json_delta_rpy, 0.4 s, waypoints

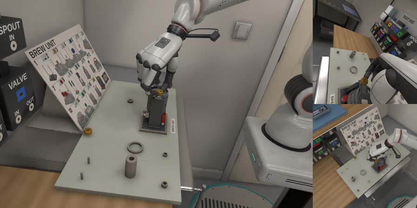R 551 88 1007, 0 0 -100, 55 83 0, 8, tips 23 45 154, 26 85 156, 9 63 99, -14 59 88, -31 57 79. Base. Camera 497 716 1342, 7 -86 -51, -98 -15 12

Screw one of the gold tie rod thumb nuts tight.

{"arm": {"position": {"x": -0.7, "y": 0.7, "z": -0.2}, "rotation": {"roll": 0.0, "pitch": 0.0, "yaw": -0.1}, "grip": 0.11, "thumb": {"thumb_x": -6.3, "thumb_y": -3.4, "thumb_z": 0.1}, "index": {"index_x": 6.4, "index_y": 3.8, "index_z": 0.1}, "middle": {"middle_x": 0.0, "middle_y": 0.0, "middle_z": 0.1}, "ring": {"ring_x": -0.2, "ring_y": 0.0, "ring_z": -0.7}, "little": {"little_x": 0.4, "little_y": 0.0, "little_z": 0.0}}, "base": {"forward": 0.0, "left": -0.1, "turn_left": 0.0}}
